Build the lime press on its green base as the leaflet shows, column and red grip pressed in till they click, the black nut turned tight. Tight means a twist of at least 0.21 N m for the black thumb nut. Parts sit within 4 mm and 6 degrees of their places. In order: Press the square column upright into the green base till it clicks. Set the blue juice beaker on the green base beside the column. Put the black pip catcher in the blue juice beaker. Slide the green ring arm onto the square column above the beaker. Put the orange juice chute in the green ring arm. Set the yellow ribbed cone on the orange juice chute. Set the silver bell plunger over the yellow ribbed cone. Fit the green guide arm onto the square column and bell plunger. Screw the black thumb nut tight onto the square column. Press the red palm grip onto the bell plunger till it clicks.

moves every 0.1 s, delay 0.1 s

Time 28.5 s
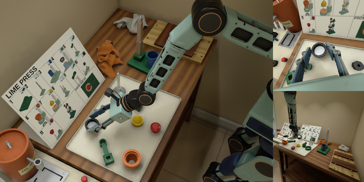C552 R460757414427568501501500600058e549632422

R537491536
R535492538500502500500
R535492539500503500500
R535492538500503500500
R534491539500503499500
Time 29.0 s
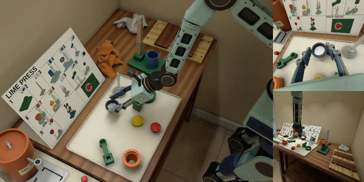C552 R480752434427568504505500600058e559622437

R534491540
R535492540500502500500
R534492539500503500500
R533491538500503500500
R534491539500503500500
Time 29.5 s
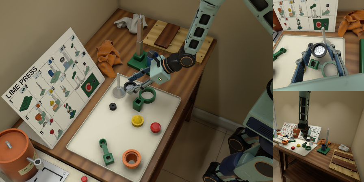C552 R499747455427568507510500599058e572615452

R535492540500502500500
R533492540500502500500
R529491543500503500500
R524492545500503500500
R519491548
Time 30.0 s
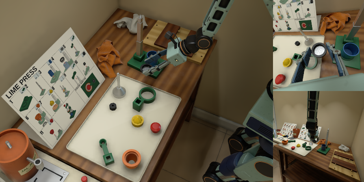C552 R516742477428568511515501599058e589610464

R514491550501502500500
R510493550500503500500
R507497546500503500500
R505506530
R502514512
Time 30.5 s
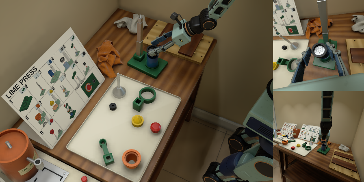C552 R523739503428568514519501598058e604611473

R500512504
hold
hold
hold
hold
R500502499
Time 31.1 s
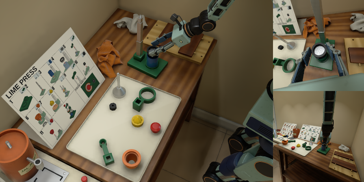C552 R523743504428568514519500598058e604615476

R501504498
R501505499
R500506500
R500505500
R500505500
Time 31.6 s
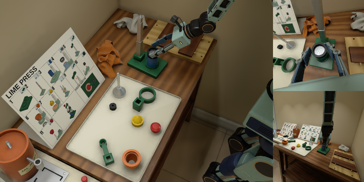C552 R523745504428568514519500598058e603616477

R500507500
R500510500
R500507500
R500502500
hold
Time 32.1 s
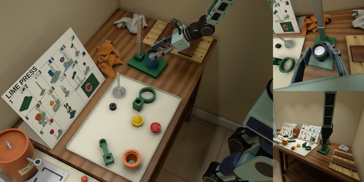C552 R523749504428568514519500598058e602619478

hold
R500501500500500500516
hold
hold
hold
R500499500
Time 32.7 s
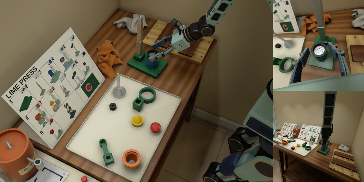C552 R523749504428568514519500598074e602619479

hold
hold
hold
R504495499
R511486496500499500500
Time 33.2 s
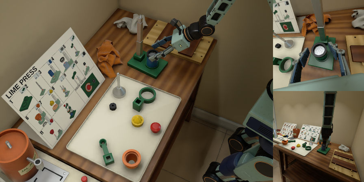C552 R523749504428568514519500598074e602619479

R519483486500495500500
R524490473500488501500
R520498466499483501500
R513502465499481502500
R502505467499481502500
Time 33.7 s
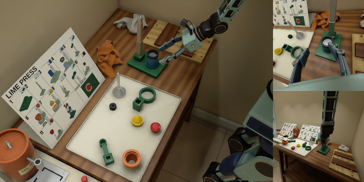C552 R533743492426567500501501600074e611613477

R492506468499481501500
R485506471499481501500
R483506472499481501500
R483505473499481501500
R483505472499481501500
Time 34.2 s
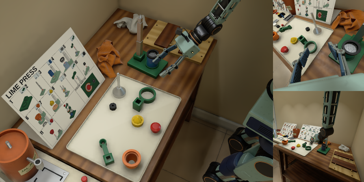C552 R527746476429565473465502594074e607618480

R482505472499482502500
R483505472499482502500
R483505473500482501500
R480505473500481501500
R479506473499481501500
